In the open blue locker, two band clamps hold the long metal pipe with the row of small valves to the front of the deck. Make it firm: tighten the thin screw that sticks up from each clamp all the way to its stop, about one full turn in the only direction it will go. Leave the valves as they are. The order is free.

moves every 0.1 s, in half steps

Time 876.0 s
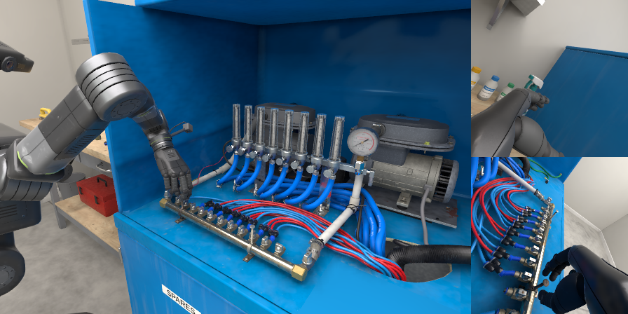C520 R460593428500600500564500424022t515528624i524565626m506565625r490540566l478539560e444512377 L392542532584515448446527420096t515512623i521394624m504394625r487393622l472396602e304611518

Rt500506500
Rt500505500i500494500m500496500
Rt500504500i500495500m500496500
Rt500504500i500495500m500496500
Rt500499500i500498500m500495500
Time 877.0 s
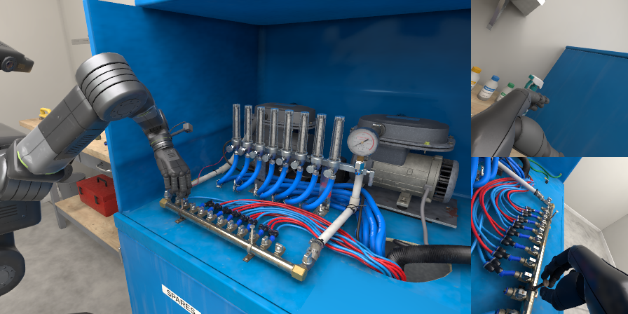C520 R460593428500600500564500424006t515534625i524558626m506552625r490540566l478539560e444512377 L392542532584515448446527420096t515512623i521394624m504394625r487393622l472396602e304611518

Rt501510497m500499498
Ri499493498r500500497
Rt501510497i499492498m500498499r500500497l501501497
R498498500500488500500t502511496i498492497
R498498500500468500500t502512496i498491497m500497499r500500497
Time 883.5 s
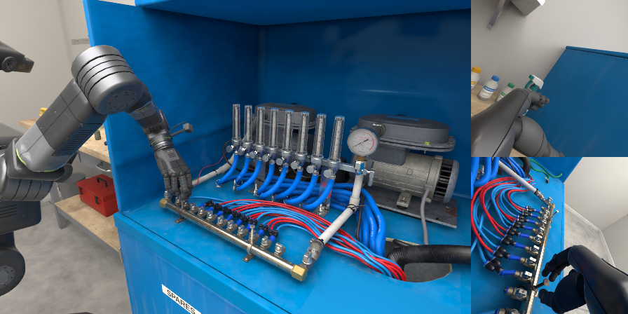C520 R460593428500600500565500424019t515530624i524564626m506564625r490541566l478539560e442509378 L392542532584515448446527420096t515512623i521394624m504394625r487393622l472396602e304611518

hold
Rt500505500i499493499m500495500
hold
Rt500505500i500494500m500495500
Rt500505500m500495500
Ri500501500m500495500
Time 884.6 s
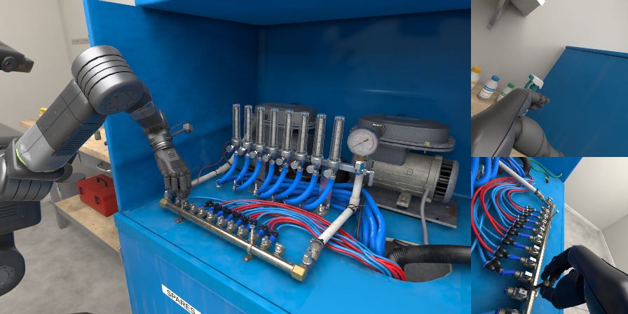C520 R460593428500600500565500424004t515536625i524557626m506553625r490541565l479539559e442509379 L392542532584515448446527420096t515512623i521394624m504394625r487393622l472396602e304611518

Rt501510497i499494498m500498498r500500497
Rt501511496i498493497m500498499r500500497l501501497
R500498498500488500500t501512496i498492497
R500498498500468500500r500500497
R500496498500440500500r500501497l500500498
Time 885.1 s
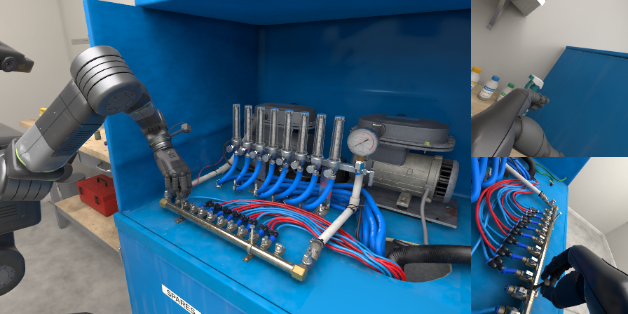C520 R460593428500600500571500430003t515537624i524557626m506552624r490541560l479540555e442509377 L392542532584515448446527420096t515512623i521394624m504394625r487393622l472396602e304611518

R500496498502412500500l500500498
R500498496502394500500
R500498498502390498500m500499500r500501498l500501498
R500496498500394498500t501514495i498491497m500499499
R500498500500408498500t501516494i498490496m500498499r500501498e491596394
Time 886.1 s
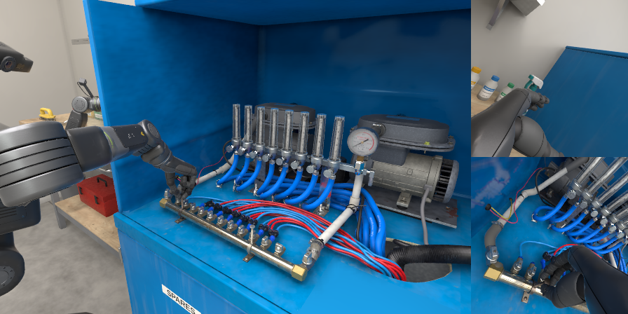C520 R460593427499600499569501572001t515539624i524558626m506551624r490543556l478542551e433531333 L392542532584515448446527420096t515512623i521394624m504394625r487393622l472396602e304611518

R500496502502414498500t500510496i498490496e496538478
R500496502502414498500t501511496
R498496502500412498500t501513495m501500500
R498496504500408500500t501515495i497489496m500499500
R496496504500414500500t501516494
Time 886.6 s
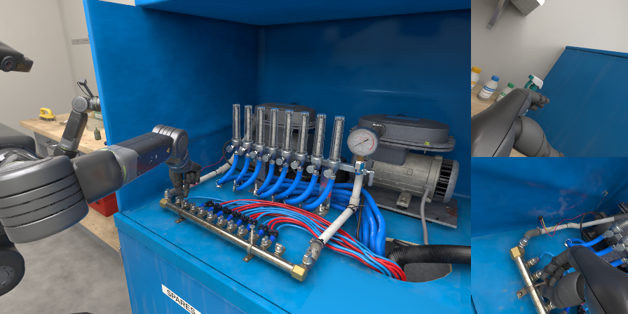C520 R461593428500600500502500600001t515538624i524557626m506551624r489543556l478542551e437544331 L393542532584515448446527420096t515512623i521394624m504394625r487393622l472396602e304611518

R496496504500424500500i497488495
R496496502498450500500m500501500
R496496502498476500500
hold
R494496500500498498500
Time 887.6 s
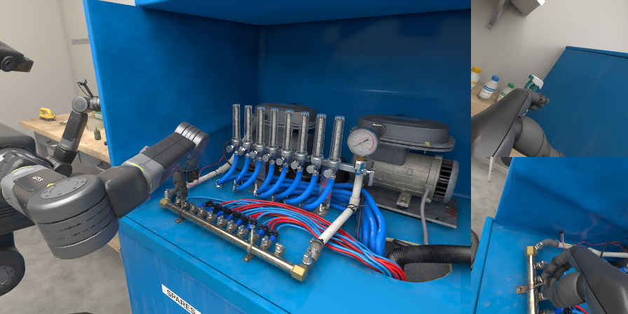C520 R461593428500600501465499594001t515538624i524557625m506551623r489543556l478542551e443552335 L392542532584515449446527420096t515512623i521394624m504394625r487393622l472396602e304611518

hold
hold
R496496502498510500500t501509497i498494498m500500501
R494496502498524500500t500499500i500499500m499500500
R494496500498546500500i500501500m500501500
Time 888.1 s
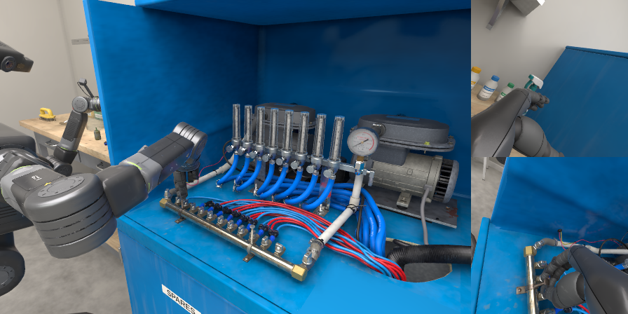C520 R461593428500600501472499596003t514537624i524557626m506551624r489543556l478542551e442551334 L393542532584515448446527420096t515512623i521394624m504394625r487393622l472396602e304611518

R494496498498566500500t500499500i500502500m500502500
R496496498498580500500t500499500i500503500m500503500
R494498498500584500500t501499500i500503500m500503500e456418488
R494498498500584500500t501494500i500505500m500510501r500499504l500499503
R494498498500582500500m500512501
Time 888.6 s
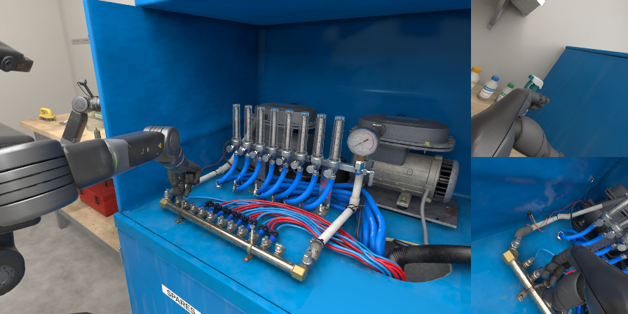C520 R461593428500600500536500593011t515533625i524561626m506556624r490542557l478541551e432534330 L392542532584515448446527420096t515512623i521394624m504394625r487393622l472396602e304611518

R496498500500580498500t500497500m501511501r500498507l501498506e494454520
R498498500500584500500m500503501e522500522
R498498500500590500500r500501503l500500503
R498496500500592500500m500498500r500500502l500500502
R498496500500592498500r500500502e555496570
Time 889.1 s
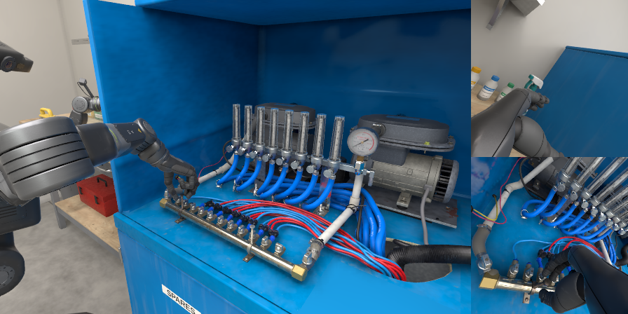C520 R460593428500600499589501546019t515530625i524564626m506565626r490541564l478540558e438531338 L393542532584515448446527420096t515512623i521394624m504394625r487393622l472396602e304611518

R498496500500588500500r500499502
R498498502500590500500l501500501
R496496502500598500500
R494498502500604498500
R496498502500604498500
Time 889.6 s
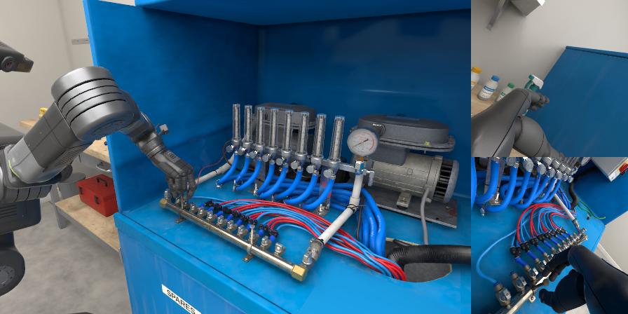C520 R460593428500600500594500466019t515530625i524564626m506564625r490540566l479539559e443515364 L392542532584515449446527420096t515512623i521394624m504394625r487393622l472396602e304611518

R496498502502578500500
R498498500502540500500
hold
hold
hold
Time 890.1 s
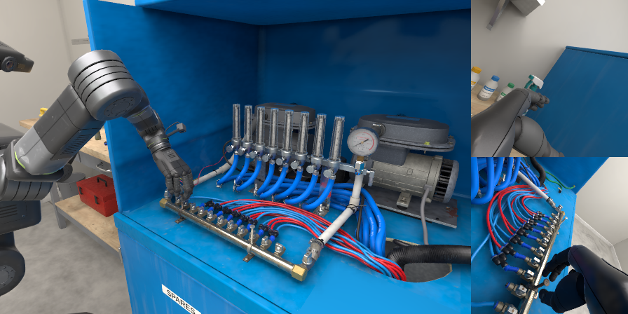C520 R460593428500600500577500436019t515530625i524564626m506564625r490540566l479539559e443511374 L392542532584515448446527420096t515512623i521394624m504394625r487393622l472396602e304611518

R498498500t500504500i499495500m500497500
Rt500506500i499494500m500495500
Rt500506500i500494500m500495500
Rt500506500i500493500m500495500
Rt500506500i500497500m500495500
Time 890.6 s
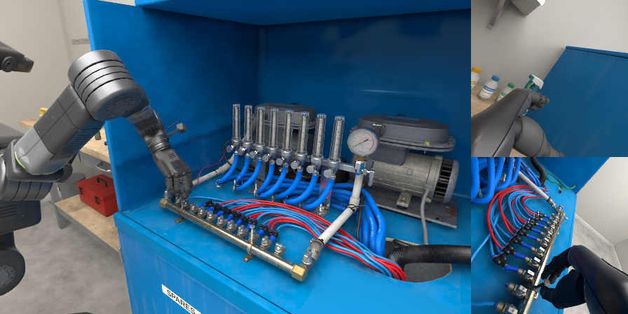C520 R460593428500600500577500436008t515535625i524558626m506559625r490540566l479539559e443511374 L392542532584515448446527420096t515512623i521394624m504394625r487393622l472396602e304611518

Rt500500499i500499499m500495500
Rm500495500
Rt501502499i499497499
Rt501512497i499493498m500498498
Rt502518495i498491497m500496497r500500497l500500497
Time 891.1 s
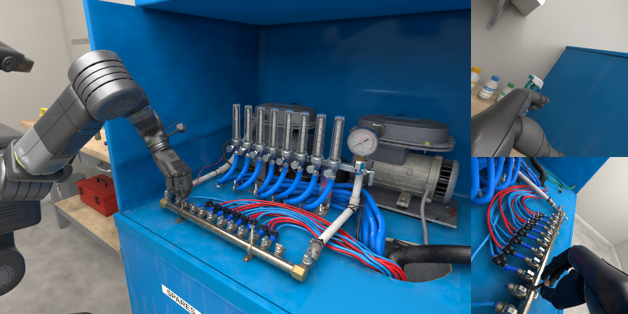C520 R460593428500600500577500436005t515535625i524557626m506554626r490540566l479539559e443511374 L392542532584515448446527420096t515512623i521394624m504394625r487393622l472396602e304611518

Rl501500497
Rr500500497
R500498498500494500500i498491497r500500497l501501498
R500498498500476500500i498490497l500500498
R500496498500454500500t502517494m499496497r500500497l500500498
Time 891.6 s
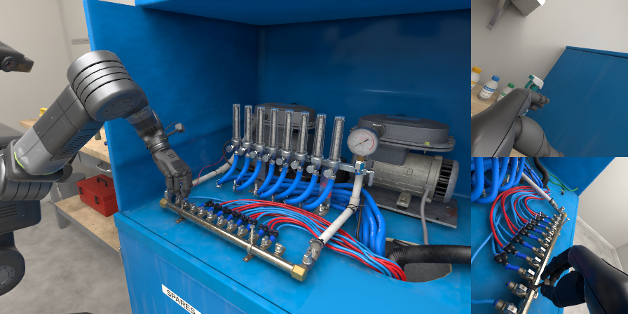C520 R460593428500600500581500441002t515538625i525557626m507553625r490540561l479540555e443511372 L392542532584515448446527420096t515512623i521394624m504394625r487393622l472396602e304611518

R500496498500426500500t502519493i497489496m499495497r500501497l500500498
R500498498500406500500l500501498
R500498498500404500500t502520493i497488495m500498499r500501497l500501498
R502498496500410500500m500499500l500501498
R502498498500416498500e491598400
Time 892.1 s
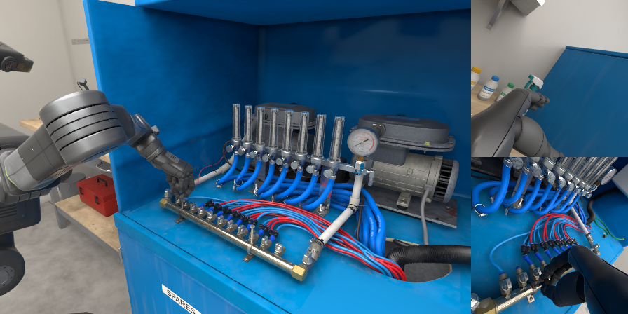C520 R460593428499600500600501509000t514538625i525557626m506551623r490541557l478541552e443527348 L392542532584515448446527420096t515512623i521394624m504394625r487393622l472396602e304611518

R500498500500420498500r500501499l500501499e469546422
R500496500500424498500e451498440
R500496500500424500500
R500498502500420500500
R500498502502416500500
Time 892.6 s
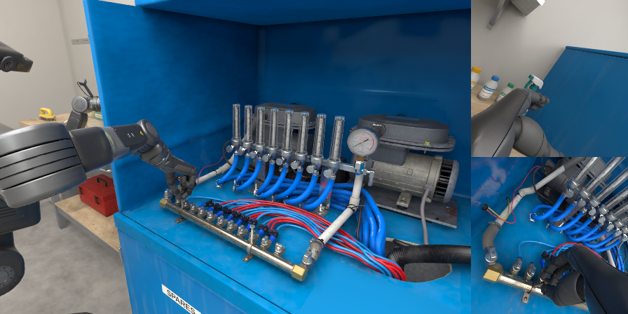C520 R460593427500600499572501570000t514539625i525557626m506551624r490542556l478542551e434532333 L392542532584515448446527420096t515512623i521394624m504394625r487393622l472396602e304611518

R500496502502416500500e488526476
R500496502500416500500
R500496504500414498500
R500496504500410498500i497489496m500497498r500501499
R498496504500412500500
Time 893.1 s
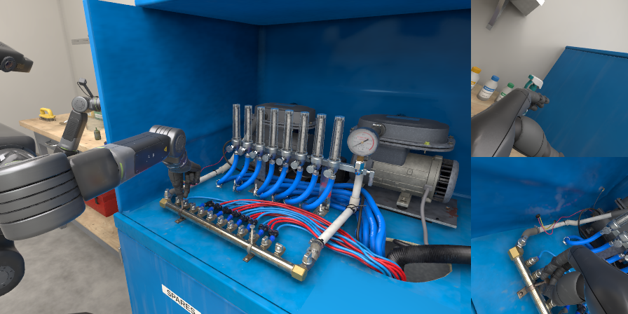C520 R461593427500600500507500600000t515539625i525558626m505549623r490542556l478542551e436543330 L392542532584515448446527420096t515512623i521394624m504394625r487393622l472396602e304611518

R496496504500420500500
R496496504500440500500i497488496m500500501
R496494504500466500500m501500500
R494494504
hold
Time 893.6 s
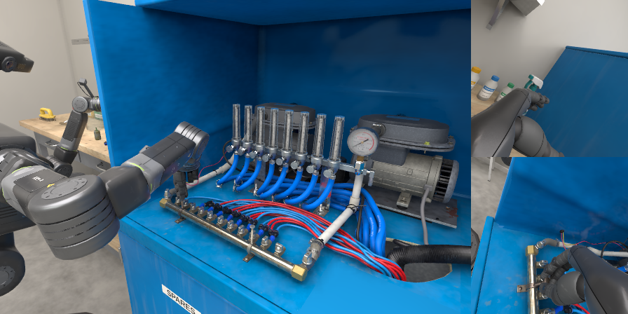C520 R461593428500600500465500594000t518539625i524558626m506547622r490543556l478542551e443552335 L393542532584515449446527420096t515512623i521394624m504394625r487393622l472396602e304611518

hold
R496496500
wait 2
R496496502
Rt498513495i498492497
R494494504500498500500t499504499i499497499
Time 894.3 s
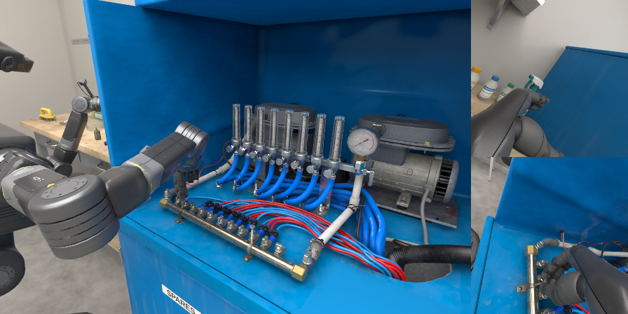C520 R461593428500600500465500594000t518540625i524558627m506547622r490543556l478542551e443552335 L392542532584515449446527420096t515512623i521394624m504394625r487393622l472396602e304611518

R492492504t500499500i500501500
R492490504t500499500i500501500m500502500
R494484502498506500500t499499499i500502500m500503500
R494470498498524500500t499500499i500503500m500504501
R496456494498546500500t498497499i500505500m501510502r500499502l500499501
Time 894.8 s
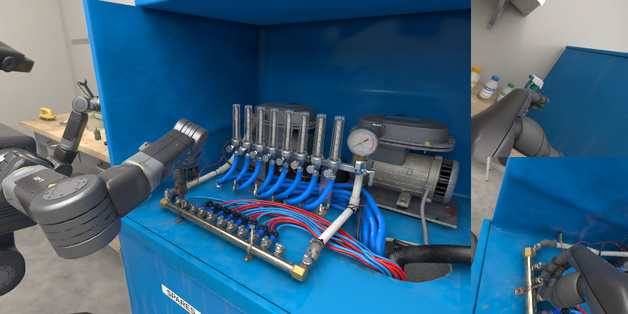C520 R461591428500600500470500595006t518535625i525560627m506550621r490543556l478542551e443552335 L393542532584515448446527420096t515512623i521394624m504394625r487393622l472396602e304611518

R508440486500570500500t498491499i499508499m501515503r500498504l500498504
R522436478500588500500t497492500i499506499m500513503l501497504
R540446464500596500500i499503499m500509502r500499506l501499505
R552464454500596500500
R560478449500598500500r500500504l500500503
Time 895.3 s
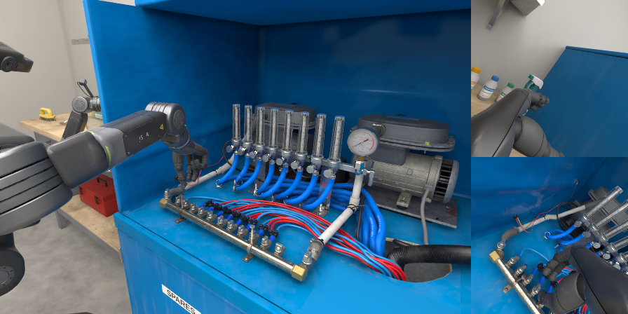C520 R468578422500600500541500591025t515527625i523567625m507566625r490541563l478539557e430535328 L392542532584515448446527420096t515512623i521394624m504394625r487393622l472396602e304611518

R562484449500598500500
R560490449500596500500r500500502l500500502
R562492447500598500500
R562496447500598498500
R564496447500598498500r500499501
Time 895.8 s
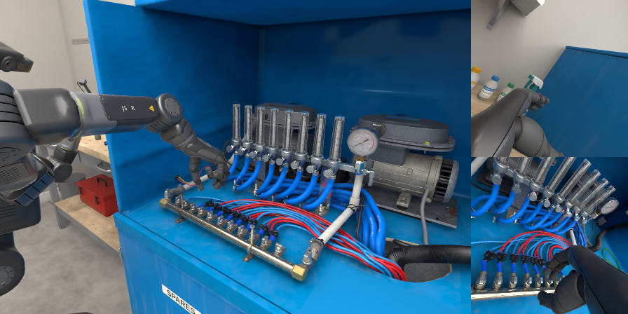C520 R483576410499600500592501539025t515527625i523567625m507566625r490541565l478539559e421516333 L392542532584515449446527420096t515512623i521394624m504394625r487393622l472396602e304611518

R564498449500596500500
R564502449500598500500
R562506449500598500500
R560510449500598498500e553500562
R558518448498596498500e561514563
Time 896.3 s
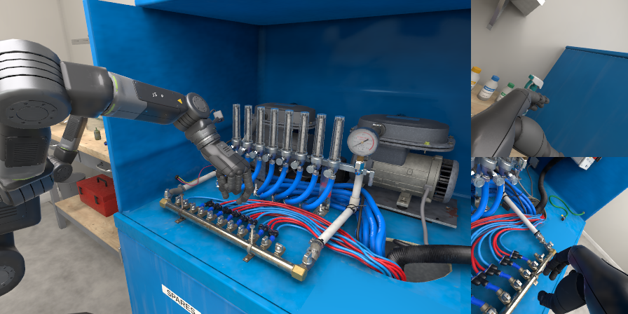C520 R501578395500600500586501450025t515527625i523567625m507566625r490540566l478539559e429508349 L392542532584515449446527420096t515512623i521394624m504394625r487393622l472396602e304611518

R552532452498592500500e563520567
R538548466500574500500e553520562
R522558480500550498500
R508556490500524498500
R500542496
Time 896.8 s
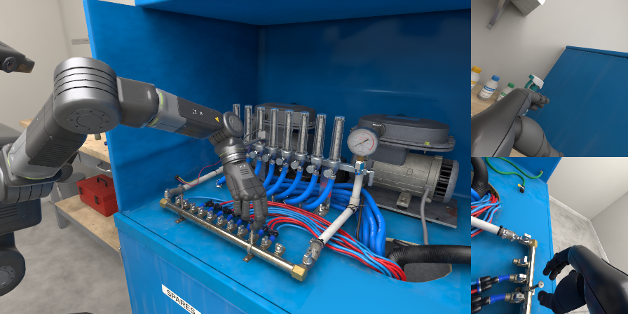C520 R510590388500600500547500412025t515527625i523567625m507566625r490540566l478539559e441514361 L393542532584515449446527420096t515512623i521394624m504394625r487393622l472396602e304611518

R496522500
R496506500500500500500
hold
hold
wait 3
R496496500
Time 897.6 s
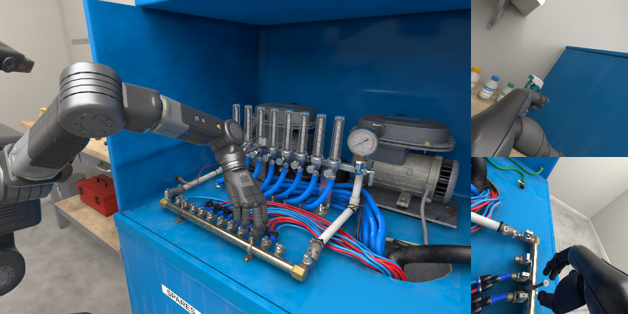C520 R510593388500600500547500412025t515527625i523567625m507566625r490540566l478539559e442515361 L393542532584515448446527420096t515512623i521394624m504394625r487393622l472396602e304611518

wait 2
Rt500502500
R498496500t500506500i500495500m500495500
hold
R498496502t500506500i500495500m500495500
R498496500t500506500i500495500m500495500
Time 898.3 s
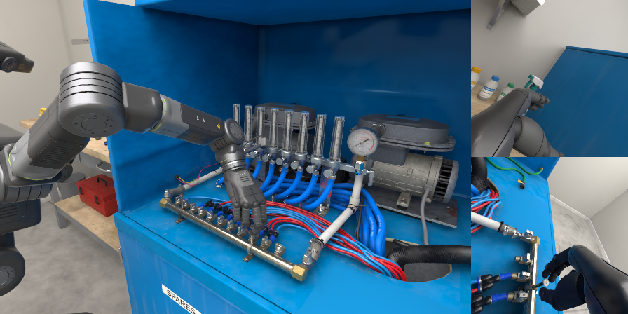C520 R510593388500600500547500412013t515533625i523562625m507561625r490540566l478539559e442515361 L393542532584515448446527420096t515512623i521394624m504394625r487393622l472396602e304611518

R498496500t500505500i500495500m500495500
Rt500506500i500495500m500495500
Rt500501499m500495500
Ri500500499m500495500
Rt500500499i500500499m499495500
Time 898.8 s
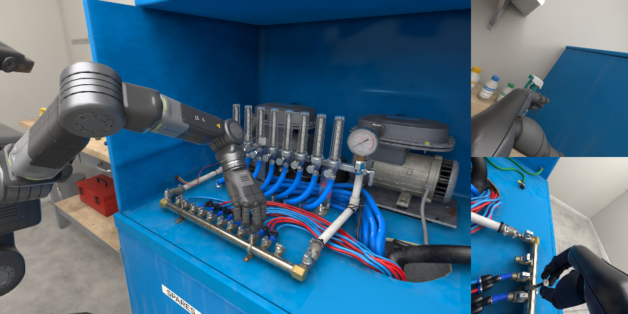C520 R510593388500600500547500412006t515535625i524559625m507554626r490540566l478539559e442515361 L393542532584515448446527420096t515512623i521394624m504394625r487393622l472396602e304611518

Rt500510498i499495499m499499499r500500499
Rt501515496i499492498m499497497r500500497l501500497
Rt501516495
Ri499492497r500500497
R498498498500496500500t502515495i498491497m500498499r500500497l501501498
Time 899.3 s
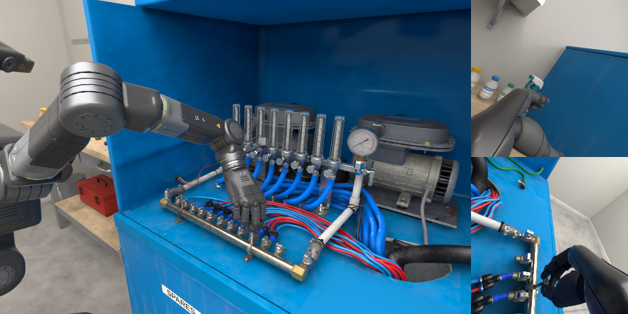C520 R510593388500600500547500412001t514538624i524558626m506551623r490540563l479539556e442515361 L392542532584515449446527420096t515512623i521394624m504394625r487393622l472396602e304611518

R498496498500478500500t502516494i498490496r500500497l501501498
R498496496500456500500t503518493m500497499r500500497l500500498
R498496496500426498500i497489496m500498499r500500497l500500498e469502434
R500496496500400498500l500500498
R500496496500386500500r500501498l500501498e449516408
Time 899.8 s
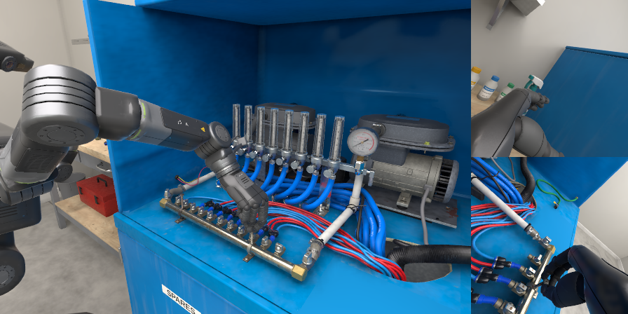C520 R510593388500600500587500450000t515538624i524558626m506550623r491540559l479540553e437516349 L392542532584515448446527420096t515512623i521394624m504394625r487393622l472396602e304611518

R500498498500384500500m500500501l500501498
R500496498500394498500
R500496498500406498500r499501499l500501499
R500496500500412498500
R500496500500418498500
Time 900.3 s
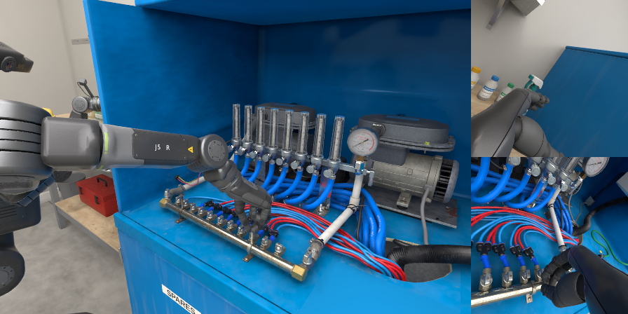C520 R510593387500600500595501532000t515539624i524559626m506550624r490541557l478542551e428524332 L392542532584515448446527420096t515512623i521394624m504394625r487393622l472396602e304611518

R500496500500418500500t502517494i498487495r500501499
R500496500500418500500
R500498502500412498500
R498498502500408498500
R498496504500398500500
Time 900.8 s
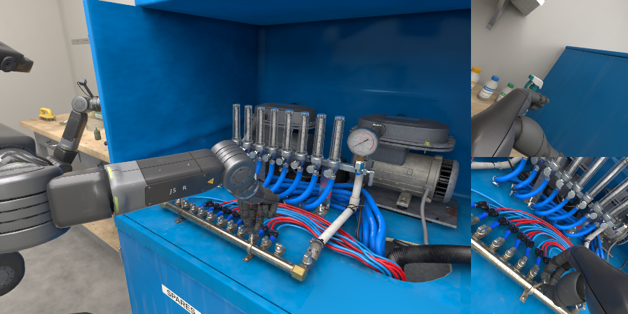C520 R511593387500600500549500587000t514540624i525558626m506551624r490542556l478542551e433544327 L392542532584515448446527420096t515512623i521394624m504394625r487393622l472396602e304611518

R498496504500392500500t503514495i497488496m500501500r500501499
R498496504500402500500t503512496i497489496m500502500
R496496504500422498500t503514495i497488495m500501500
R494498504498454500500t503516494
Rt503518493i497488495
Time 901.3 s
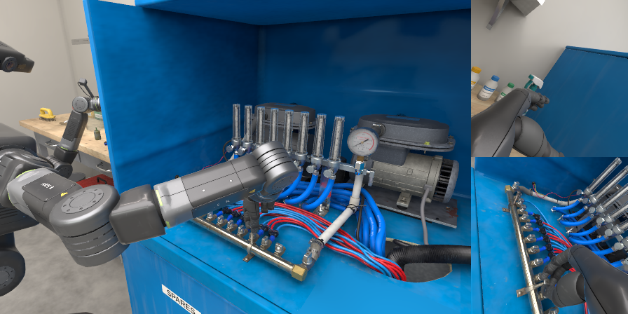C520 R511593388500600501488499599000t514538624i525557625m505550623r490543556l478542551e446558339 L393542532584515449446527420096t515512623i521394624m504394625r487393622l472396602e304611518

R494496502498496500500t504518493
hold
hold
R496496500500500500500
hold
hold
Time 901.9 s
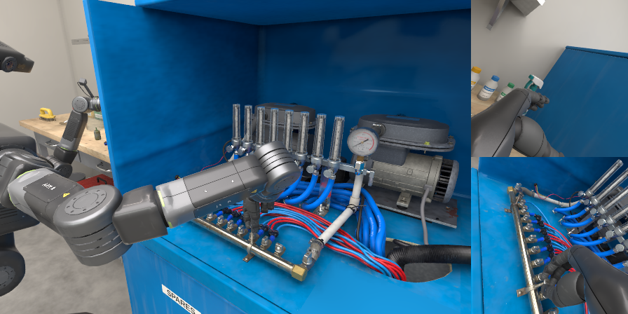C520 R511593388500600501485499599000t514539624i524557625m505550623r490543556l478542551e447559340 L393542532584515449446527420096t515512623i521394624m504394625r487393622l472396602e304611518

hold
R496496502498512500500t504516494i497490496
R494496502498524500500t502507498i499496498
R494496502498548498500t500499500i500501500
R494496500498570498500m500501500
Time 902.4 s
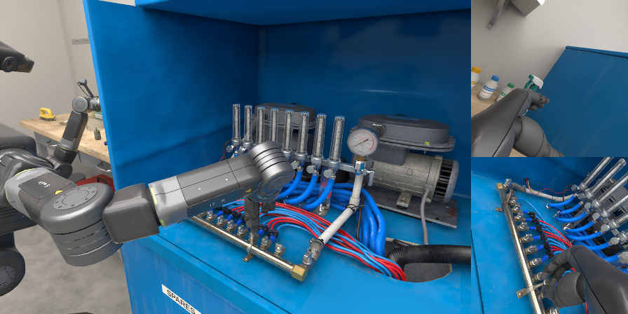C520 R511593388500600500501500600002t513537625i524557625m505551624r490543556l478542551e444555336 L393542532584515448446527420096t515512623i521394624m504394625r487393622l472396602e304611518

R494496498500590500500t501499500i500502500m500502500
R494498498500602500500t501499500i500502500m500503500
R494498498500602500500t501496500i500505500m500506500r500500501
R494498498500594498500t501494499i500507500m500511500r500497503l500500503
R496498500500590498500i500504500m501511501r500498506l500499504
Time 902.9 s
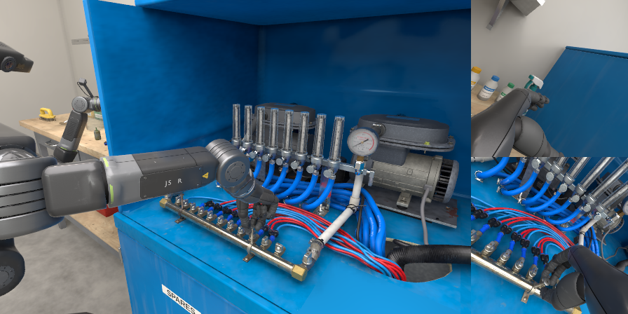C520 R510593387499600500567501575011t514534625i524562625m505556624r490542556l478542551e430538327 L392542532584515448446527420096t515512623i521394624m504394625r487393622l472396602e304611518

R498496502500586498500t501497500i500501500r500499504l501498506
R498496504500582498500m501502501r500500506l500499503e494420544
R496496502500582498500i499499500m500499500
R496498502500588498500m500498500r500500504l500500502e516456550
R498496502500594498500e532484542
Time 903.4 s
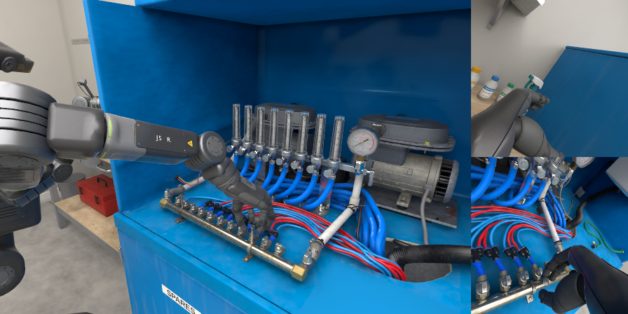C520 R510593387500600499600500504020t515529625i524564625m506564625r490540565l478540557e429519337 L392542532584515448446527420096t515512623i521394624m504394625r487393622l472396602e304611518

R498496502502602498500
R498496500502612500500e553494570
R498498500500616500500l500499501
R496498502500612500500
R496498502500582500500
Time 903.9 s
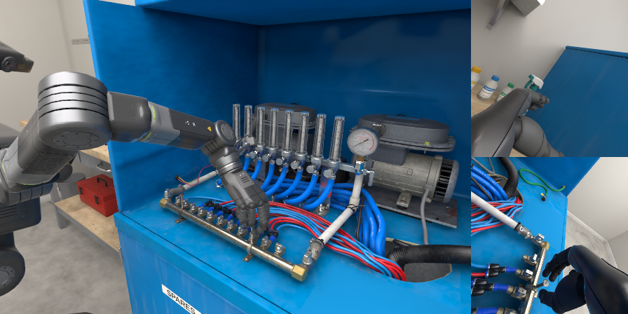C520 R510593388500600500562500422019t515529625i523564625m506564625r490540566l478539559e441518354 L393542532584515449446527420096t515512623i521394624m504394625r487393622l472396602e304611518

R496498500500542500500
Rl501500500
R496496498
hold
Rt500504500i500497501m500498501
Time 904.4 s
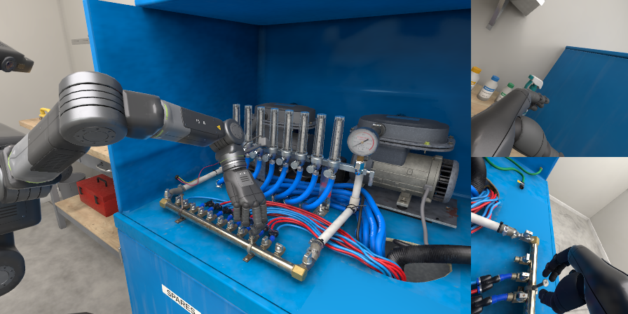C520 R510593388500600500547500412019t515529625i523564625m506564625r490540566l479539559e444519358 L392542532584515449446527420096t515512623i521394624m504394625r487393622l472396602e304611518

Rt500506500i500496501m500496501
Ri500495500m500495500
Rt500505500i500493500m500494500
Rt500505500i500493500m500494500
Rt500500499i500498499m500495500
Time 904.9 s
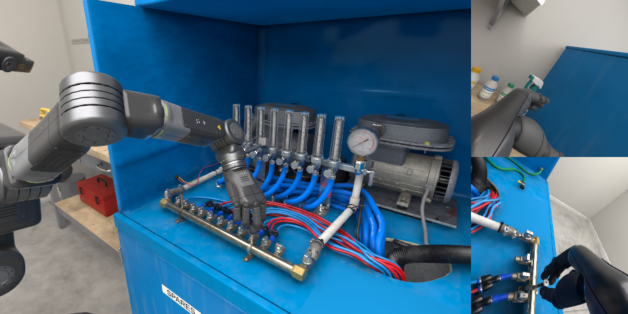C520 R510593388500600500547500412008t515535625i524558627m506557626r490540566l479539559e444519358 L392542532584515448446527420096t515512623i521394624m504394625r487393622l472396602e304611518

Rt500500499m500494499
Rt501508498i499493498m500498499
Rt501515496i498489497m500497497r500500498l500500498
Rt501515495r500500497
Rt502514496l501500497
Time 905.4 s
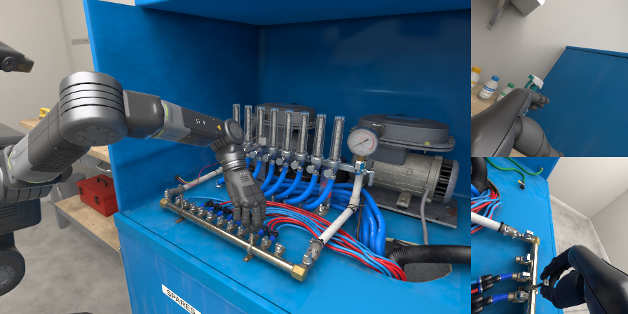C520 R510593388500600500547500412003t514537624i524557626m506552624r490540565l479539558e444519358 L392542532584515448446527420096t515512623i521394624m504394625r487393622l472396602e304611518

Ri498489497r500500497
R498496498500496500500r500500497l501500498
R498496498500476500500m499498500l500500498e488496484
R498498498500452500500i497490496r500500497l500500498
R498496498500422500500
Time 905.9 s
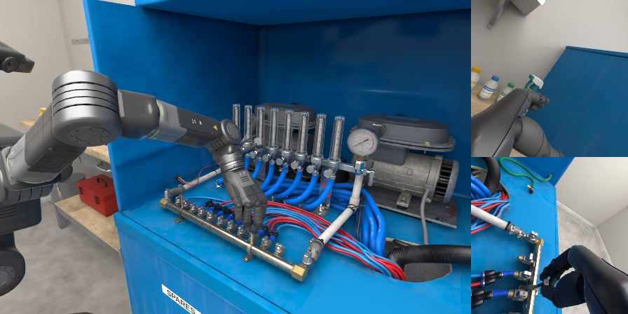C520 R510593388500600500560500420001t515537625i525555627m506551624r491540560l479539554e441518355 L393542532584515448446527420096t515512623i521394624m504394625r487393622l472396602e304611519

R498496498500400500500r499501497l500501498e455510414
R498496498500388500500t503515495i497489496l500501498
R498496498500386498500t503517493i497488495e447516422
R498498498500396498500t502518493i496487495m500498499r500501498l500501499
R498496498500406498500i496486495l500501499
